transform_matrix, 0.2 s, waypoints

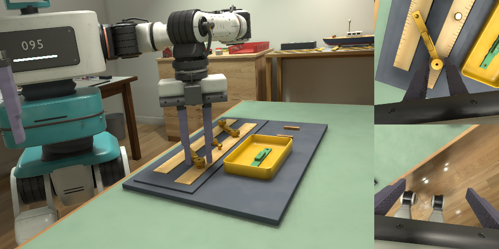R 484 -67 170, 0 0 -100, 0 -100 0, 128. L 434 308 45, 0 -1 -100, 29 96 -1, 32. Base. Camera 1011 136 307, -92 25 -30, 29 95 -10
right matrix: 1.000 -0.001 -0.001 0.484 -0.001 -1.000 0.000 -0.067 -0.001 0.000 -1.000 0.170; gripper: 0.128
left matrix: -0.956 0.294 0.001 0.434 0.294 0.956 -0.006 0.308 -0.002 -0.006 -1.000 0.045; gripper: 0.032
base: 0.000 0.000 0.000

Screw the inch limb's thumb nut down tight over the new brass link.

right matrix: 1.000 -0.001 -0.001 0.485 -0.001 -1.000 0.000 -0.066 -0.001 0.000 -1.000 0.170
left matrix: -0.899 -0.438 -0.003 0.434 -0.438 0.899 -0.003 0.308 0.004 -0.002 -1.000 0.048
